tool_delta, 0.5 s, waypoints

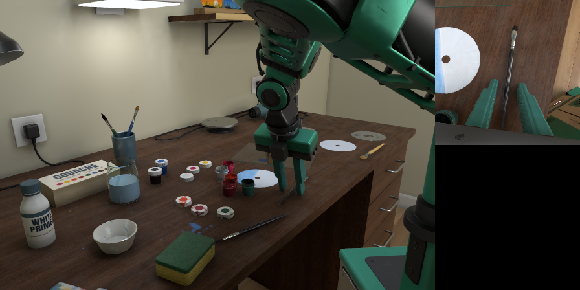R 174 357 736, 21 93 31, 82 0 -57, 34. Camera 377, -1 32 95, 100 2 0

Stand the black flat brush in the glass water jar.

R499500504500500500466
